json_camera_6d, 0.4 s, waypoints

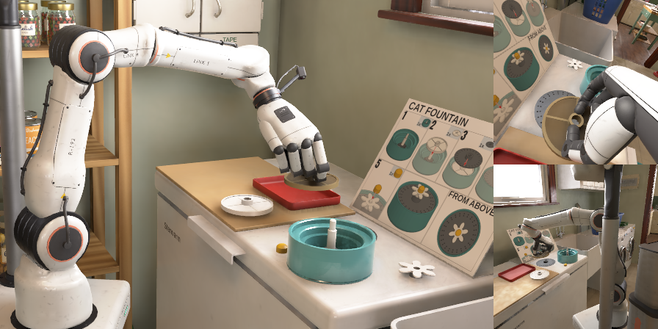R 146 35 1640, 26 89 38, 40 26 -88, 11, tips 24 42 154, 25 86 156, 9 64 89, -15 61 80, -31 59 72. Base. Camera 596, 4 -96 -28
{"arm": {"position": [0.146, 0.035, 1.640], "rotation": [0.878, -0.382, 0.288, 0.402, 0.262, -0.877], "gripper": 0.011, "thumb": [0.024, 0.042, 0.154], "index": [0.025, 0.086, 0.156], "middle": [0.009, 0.064, 0.089], "ring": [-0.015, 0.061, 0.080], "little": [-0.031, 0.059, 0.072]}, "base": [0.000, 0.000, 0.000]}

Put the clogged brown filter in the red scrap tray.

{"arm": {"position": [0.130, 0.034, 1.780], "rotation": [0.858, -0.396, 0.328, 0.450, 0.268, -0.852], "gripper": 0.000, "thumb": [0.025, 0.048, 0.152], "index": [0.026, 0.081, 0.154], "middle": [0.009, 0.064, 0.089], "ring": [-0.015, 0.061, 0.080], "little": [-0.031, 0.059, 0.073]}, "base": [0.000, 0.000, 0.000]}
